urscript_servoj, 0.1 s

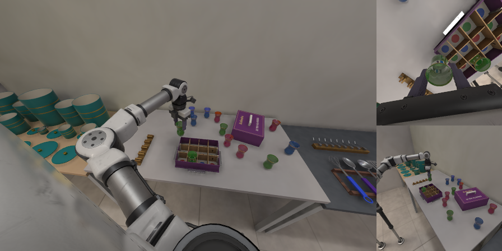R joints -83 98 85 90 83 95 4, 681 336 171, 1 1 -100, -21 -98 -1, 50. Torso joints 626. Base. Camera 244 41 626, 66 37 -65, 49 -87 0
servoj([-1.4419, 1.7090, 1.4855, 1.5676, 1.4410, 1.6517, 0.0746])
rq_move(139)
set_torso([0.626])
set_base([0.000, 0.000, 0.0000])

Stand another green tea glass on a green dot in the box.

servoj([-1.5297, 1.7048, 1.4626, 1.7614, 1.4213, 1.6531, 0.1061])
rq_move(154)
